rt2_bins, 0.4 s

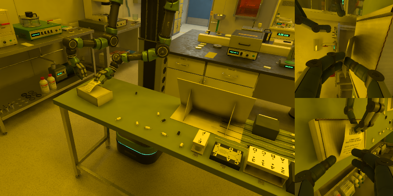R 518 -201 994, 5 64 -77, 7 77 64, 30, tips 0 -24 146, 12 23 147, -12 23 146. L 468 -116 967, 99 -9 -15, -14 2 -99, 0, tips 0 7 145, 12 -5 146, -12 -7 146. Base. Camera 1369 829 1608, -74 -43 -52, -52 85 4

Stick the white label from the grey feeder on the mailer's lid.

0 131 159 116 128 128 126 193 128 128 128 128 128 128 128 128 128 128 128 117 132 177 128 254 128 128 128 128 128 128 128 128 128 128 128 128
